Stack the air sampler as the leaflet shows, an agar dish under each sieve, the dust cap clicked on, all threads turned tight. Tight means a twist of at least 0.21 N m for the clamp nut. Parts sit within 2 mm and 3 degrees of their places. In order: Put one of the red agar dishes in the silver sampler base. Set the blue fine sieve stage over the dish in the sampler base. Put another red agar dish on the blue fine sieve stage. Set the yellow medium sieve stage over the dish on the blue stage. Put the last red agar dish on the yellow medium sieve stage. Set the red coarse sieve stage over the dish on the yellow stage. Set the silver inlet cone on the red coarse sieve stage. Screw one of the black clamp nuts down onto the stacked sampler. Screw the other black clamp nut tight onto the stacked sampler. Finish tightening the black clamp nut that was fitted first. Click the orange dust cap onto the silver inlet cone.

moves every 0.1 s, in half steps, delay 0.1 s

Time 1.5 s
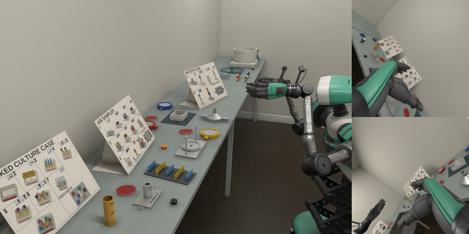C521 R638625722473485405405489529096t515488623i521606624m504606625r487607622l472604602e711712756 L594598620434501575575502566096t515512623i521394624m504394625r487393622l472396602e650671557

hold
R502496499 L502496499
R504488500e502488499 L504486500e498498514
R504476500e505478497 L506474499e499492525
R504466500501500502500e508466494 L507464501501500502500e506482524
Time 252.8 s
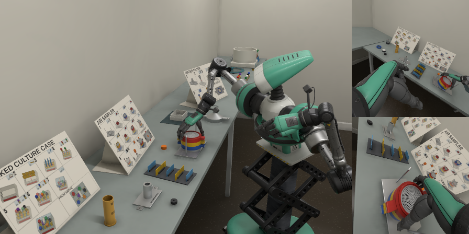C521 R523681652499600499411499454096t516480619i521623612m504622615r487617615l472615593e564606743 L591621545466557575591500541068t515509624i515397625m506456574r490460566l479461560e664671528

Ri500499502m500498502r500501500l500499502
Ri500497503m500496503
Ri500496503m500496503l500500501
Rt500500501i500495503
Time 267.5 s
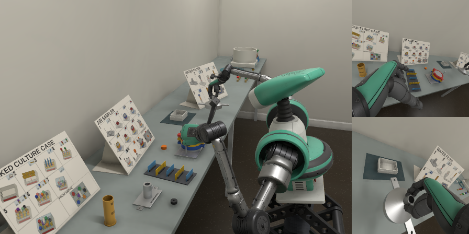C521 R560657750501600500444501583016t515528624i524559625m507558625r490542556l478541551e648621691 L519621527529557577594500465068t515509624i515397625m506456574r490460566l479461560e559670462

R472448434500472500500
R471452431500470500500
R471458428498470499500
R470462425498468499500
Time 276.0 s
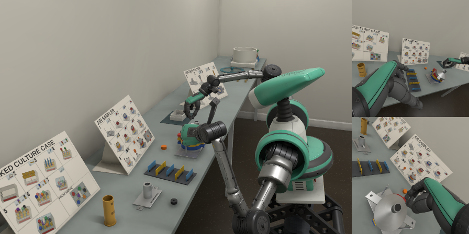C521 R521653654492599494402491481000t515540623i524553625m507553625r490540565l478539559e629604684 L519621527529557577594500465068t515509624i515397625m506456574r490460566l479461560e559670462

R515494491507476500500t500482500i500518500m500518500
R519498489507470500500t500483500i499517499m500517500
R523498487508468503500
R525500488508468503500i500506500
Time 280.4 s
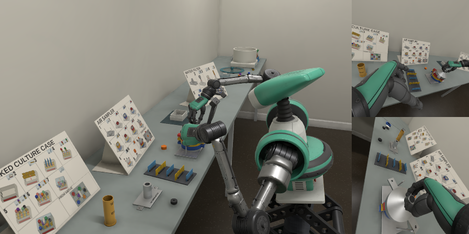C521 R527659651493600502418495443016t515532624i524561625m505564625r490543556l478541551e629611688 L519621527529557577594500465068t515509624i515397625m506456574r490460566l479461560e559670462

R494474501497504493500t503525490i497488495
R494480501498508496500m500486494
R493484503498514499500
R492492504500522500500
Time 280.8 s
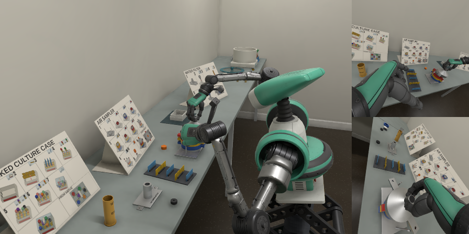C521 R526654652497600500415498448016t516532624i524561625m505564625r490543556l478541551e627608686 L518621527529557577594500465068t515509624i515397625m506456574r490460566l479461560e559670462

R491496503500528500500
R491498503501530498500
R489498502502530501500
R491500503502526501500
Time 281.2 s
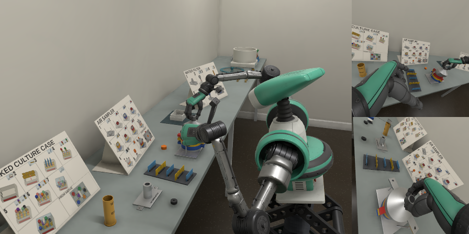C521 R524653653498600500407498463016t516532624i524561625m505564625r490543556l478541551e627605684 L519621527529557577594500465068t515509624i515397625m506456574r490460566l479461560e559670462

R492502502500524500500
R494502501500518500500
R496502502500514500500
hold
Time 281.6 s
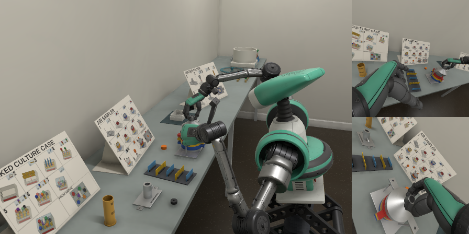C521 R522654653498600501402498481016t516532624i524561625m505564625r490543556l478541551e627600681 L518621527529557577594500465068t515509624i515397625m506456574r490460566l479461560e559670462

R500498500502504501500
Rt501524491i498488496
R501498498500500500500
hold
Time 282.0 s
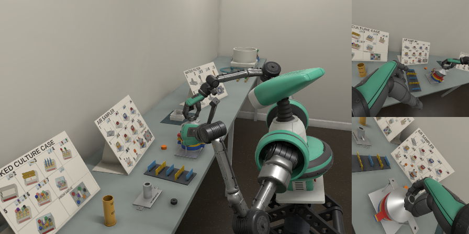C521 R522654653497600501401498484016t516532624i524561625m505564625r490543556l478541551e627600681 L519621527529557577594500465068t515509624i515397625m506456574r490460566l479461560e559670462

hold
R500498500
Rt501523491
hold
Rt501523492m500487494
Ri498489496
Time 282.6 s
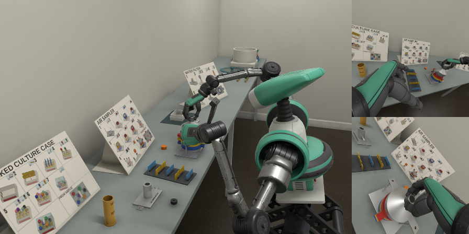C521 R522655653498600501401498484016t515532624i524561625m505564625r490543556l478541551e627600681 L519621527529557577594500465068t515509624i515397625m506456574r490460566l479461560e559670462

R500498500500498500500
R500500500
R500500500500496500500
R499502497500494500500t501521492
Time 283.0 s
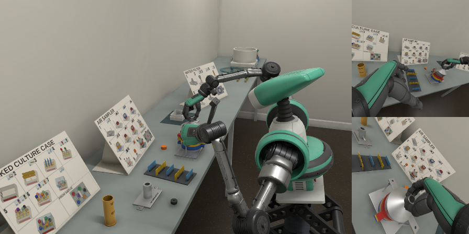C521 R522655653498600501402498483016t515532624i524561625m505564625r490543556l478541551e627600681 L519621527529557577594500465068t515509624i515397625m506456574r490460566l479461560e559670462

R499502497500494500500
R498502499500494500500m501488495
Rm501487494
R500498500500498500500t501522492
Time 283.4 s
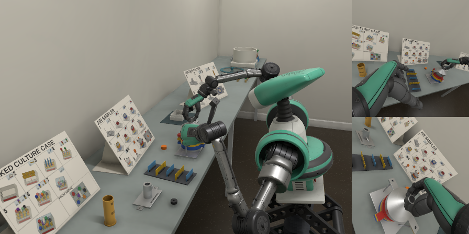C521 R521656653498600501402498478016t515532624i524561625m506564625r490543556l478541551e626601682 L519621527529557577594500465068t515509624i515397625m506456574r490460566l479461560e559670462

hold
R503498499
hold
hold
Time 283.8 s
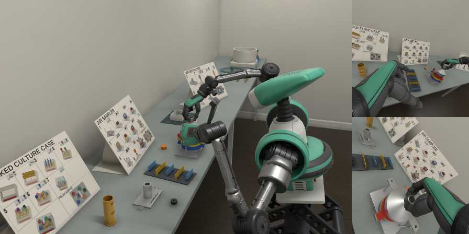C521 R521656653498600501403498477016t515531624i524561625m507564625r490543556l478541551e626601682 L518621527529557577594500465068t515509624i515397625m506456574r490460566l479461560e559670462

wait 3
R500498500500502500500
hold
R501498498500504500500
R503498499
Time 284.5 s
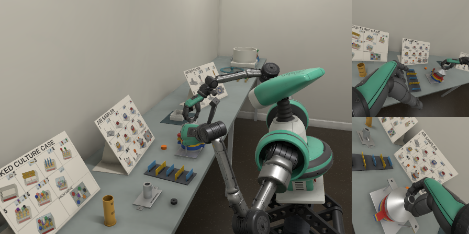C521 R521656653498600501402498478016t515531624i524561625m507564625r490543556l478541551e626601682 L519621527529557577594500465068t515509624i515397625m506456574r490460566l479461560e559670462

R502498501500504500500
hold
Rt502522492m499488495
hold
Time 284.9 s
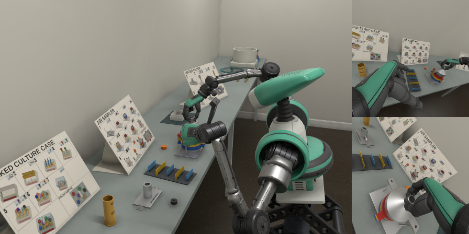C521 R521656653498600501402498481016t515531624i524561625m507564625r490543556l478541551e626601681 L519621527529557577594500465068t515509624i515397625m506456574r490460566l479461560e559670462

hold
R501498498500502500500
hold
R500498500502502501500
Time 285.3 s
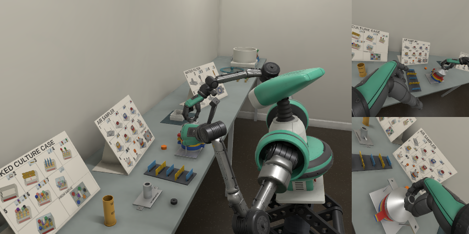C521 R521656653498600501402499481016t515531624i524561625m506564625r490543556l478541551e626600681 L518621527529557577594500465068t515509624i515397625m506456574r490460566l479461560e559670462

hold
R501500498500502500500
R501502498
R500502500
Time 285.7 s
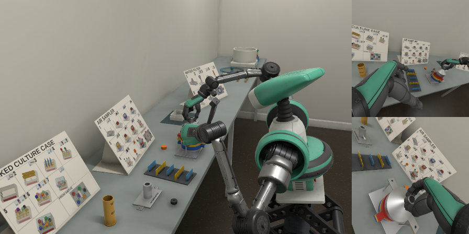C521 R521656653498600501402498483016t515531624i524561625m506564625r490543556l478541551e626600681 L519621527529557577594500465068t515509624i515397625m506456574r490460566l479461560e559670462

R500504500
R500506500
R501508498
hold
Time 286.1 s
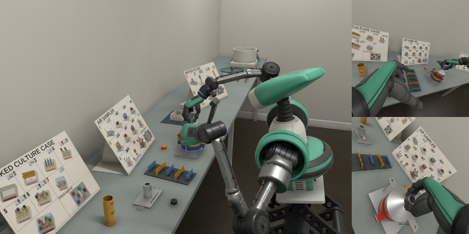C521 R521657653498600501401498483016t515531624i524561625m506564625r490543556l478541551e626600681 L519621527529557577594500465068t515509624i515397625m506456574r490460566l479461560e559670462

Rt503523491i497489496m500487494
hold
hold
R501500498t504526490m499486494
R501496498t505528489i498488496
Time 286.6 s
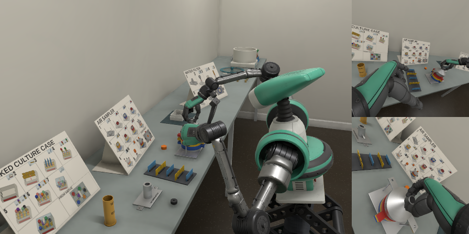C521 R521658653498600501401498483016t515531624i523560624m507564625r490543556l478541551e626600681 L519621527529557577594500465068t515509624i515397625m506456574r490460566l479461560e559670462

R501494498m499485494
R501494498
R501494498500498500500m500485493
Rt504525490m500486493
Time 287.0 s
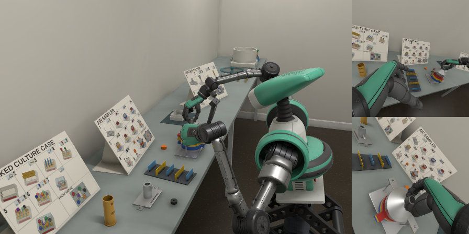C521 R521657653498600501402498482016t515531624i523560625m506564625r490543556l478541551e626600681 L518621527529557577594500465068t515509624i515397625m506456574r490460566l479461560e559670462

R503498499500498500500t504524491i498489496m500486494
Rt504523491m500487494
R501500498i498490496
R501502498t504523492
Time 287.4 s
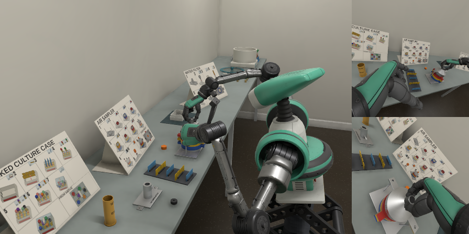C521 R521657653498600501402498481016t515531624i523560625m506563625r490543556l478541551e626601681 L518621527529557577594500465068t515509624i515397625m506456574r490460566l479461560e559670462

R501504498
R500506500
Rt504526490i498490496
hold
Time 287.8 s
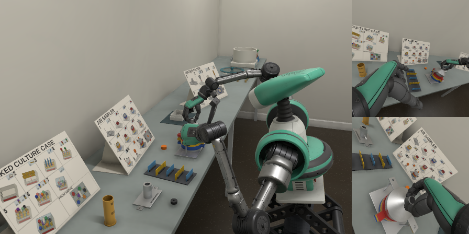C521 R521658653498600501402498481016t515530624i523560624m506563625r490543556l478541551e626601681 L519621527529557577594500465068t515509624i515397625m506456574r490460566l479461560e559670462

hold
Rt504528489i499489496m500486494
Rt505529488
hold
Ri498489496
R501498496t504528489
R501494496
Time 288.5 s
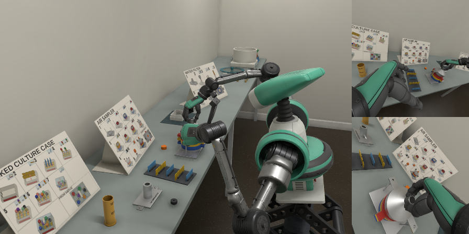C521 R521658653498600501402498481016t515531624i524560624m506563625r490543556l478541551e626601681 L519621527529557577594500465068t515509624i515397625m506456574r490460566l479461560e559670462

R501492496t504527490m499487494
R501490496t504526490i498490496
Rt504525491i498490497
Rt504524492m500487495
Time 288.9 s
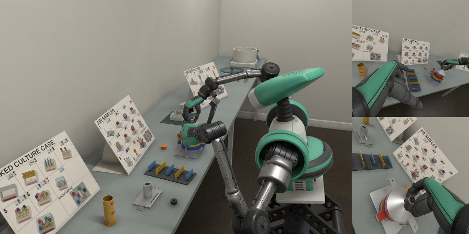C521 R521657653498600501402498481016t515531624i524560624m506563625r490543556l478541551e626601681 L518621527529557577594500465068t515509624i515397625m506456574r490460566l479461560e559670462

R503496499500498500500
Rt503523492i498491497m500488495
Rt503520493i498491497m500489495
Rt503518494i498492497m501490496
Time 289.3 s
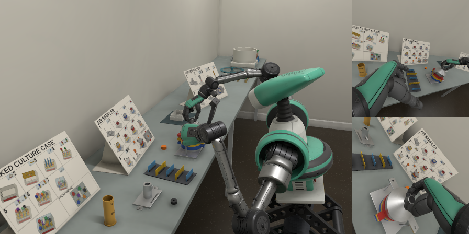C521 R522657653498600501402498480016t515531624i523561625m506564625r490543556l478541551e626601681 L518621527529557577594500465068t515509624i515397625m506456574r490460566l479461560e559670462

Rt503517495i498493498
Rt502516495
Rm499491496
hold
hold
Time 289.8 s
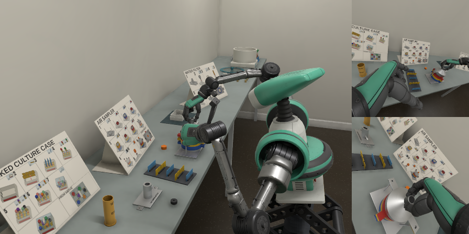C521 R522657653498600501402498480017t516530624i523561625m506564625r490543556l478541551e626601682 L518621527529557577594500465068t515509624i515397625m506456574r490460566l479461560e559670462

hold
R500500500t502518494i499492497m500490496
R500502500
R502504501
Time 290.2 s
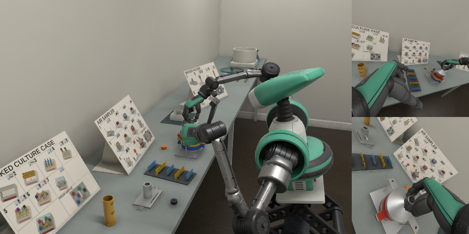C521 R522657653498600501402498480017t515531624i523561625m506564625r490543556l478541551e626601682 L519621527529557577594500465068t515509624i515397625m506456574r490460566l479461560e559670462

R503504499t502520493i499491497
R501502498t502522492i499490496m500489495
R501500498
hold
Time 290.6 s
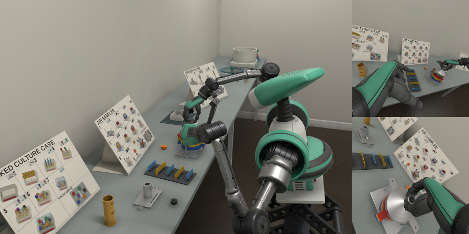C521 R522658653498600501402498480017t515531624i524561625m507564625r490543556l478541551e626601682 L519621527529557577594500465068t515509624i515397625m506456574r490460566l479461560e559670462

Rt502523492i498490497m499488495
Rt503524491i498489497
Ri498489496m499487494
hold
R500498500t502522492i498490496m500488495
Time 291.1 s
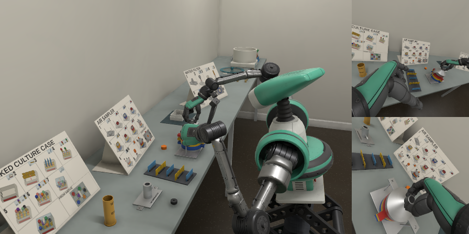C521 R522658653498600501402498480016t515531624i524561625m506564625r490543556l478541551e626601682 L518621527529557577594500465068t515509624i515397625m506456574r490460566l479461560e559670462

R500502500
R498504499501500498500
R496506499502500497500
R496506499502500497500
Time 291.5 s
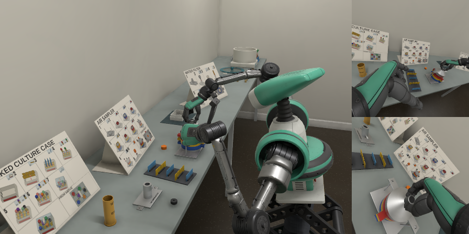C521 R522659653499600501402499480016t515531624i523561625m506564625r490543556l478541551e625601681 L519621527529557577594500465068t515509624i515397625m506456574r490460566l479461560e559670462

R498508499
R500508500
R501508498t503523491
R501508498
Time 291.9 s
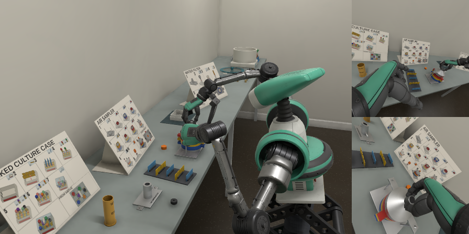C521 R521660653500600502402500480016t515531624i523561624m506563625r490543556l478541551e624601681 L519621527529557577594500465068t515509624i515397625m506456574r490460566l479461560e559670462

R499508497t503525491i498490497m500488495
R500504500t503526490i498489496m500487494
Ri498488496
hold
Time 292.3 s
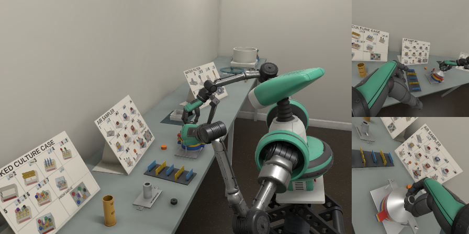C521 R521662653500600502402500480016t516531624i523561625m507564625r490543556l478541551e624601681 L519621527529557577594500465068t515509624i515397625m506456574r490460566l479461560e559670462

Rt503525490i498489496
Rt502525491
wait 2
R500500500t502524491m499488495
Rt502523491
R502500501i499490496
R504500501t502524491
Rt502525491i498489497
Rt503526490i498488496m499486494
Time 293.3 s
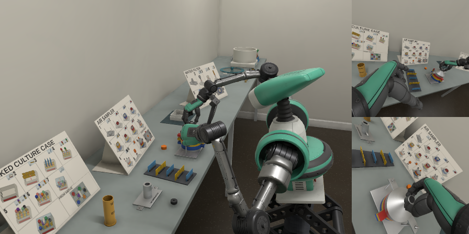C521 R521662653500600502402501480016t516531624i524561624m507564625r490543556l478541551e624601681 L519621527529557577594500465068t515509624i515397625m506456574r490460566l479461560e559670462

R502500501
hold
Rt502524491i497489496m499487494
R500500500
R498500499t502523491
Rt503524491
Rt503525490
Rt503526490
Rm499487494
hold
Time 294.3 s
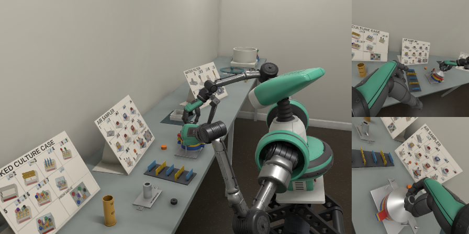C521 R521662653500600502402501480016t515531624i523561625m506563625r490543556l478541551e624601681 L519621527529557577594500465068t515509624i515397625m506456574r490460566l479461560e559670462

R500502500t502520493i499491497m500490496
Rt501507498i500497499m500496499
Rt500499500i500501500m501500500
Rt500499500i500501500m500501500
Rt500499500i499502500m500502500
Rt500498500i499502500m500502500
Rt500494500i500506500m500506500r500499501l500499501
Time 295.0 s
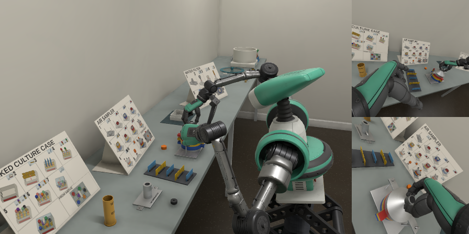C521 R521662653500600502402501480021t515528624i523563625m506566625r490543556l478541551e624601681 L519621527529557577594500465068t515509624i515397625m506456574r490460566l479461560e559670462

Rt500489500i501512500m500511500r500499502l501497503
Rm500508500r500498506l500499504
Rt500495500r500499504l500499503
Rm500501500l500500505
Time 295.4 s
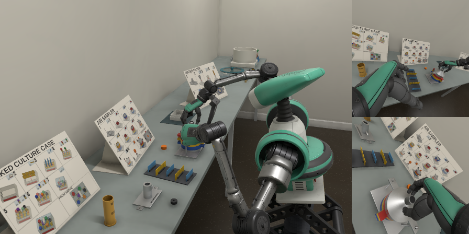C521 R521662653500600502402501480042t515518624i523575625m506576625r490541560l478540554e624601681 L519621527529557577594500465068t515509624i515397625m506456574r490460566l479461560e559670462

Rr500498503
Rr500498503l501500504
Rr500499503
R500498500
